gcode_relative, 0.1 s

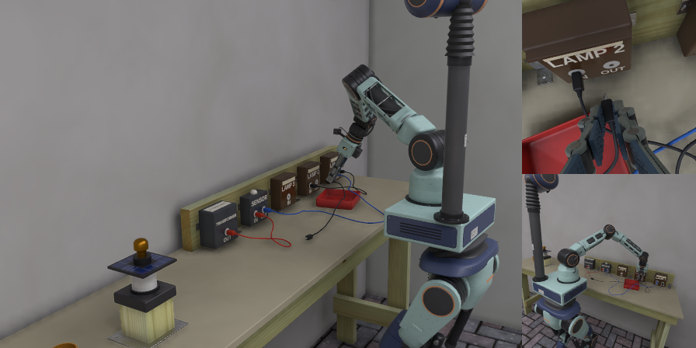R 600 -371 84, 48 7 -87, 14 -99 0, 13. Base. Camera -608 1564 704, 61 -75 -26, -78 -62 -3

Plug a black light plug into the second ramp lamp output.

G91 G1 X2.6 Y-0.6 Z-4.1 A-0.1 B0.0 C-0.4 S0.0
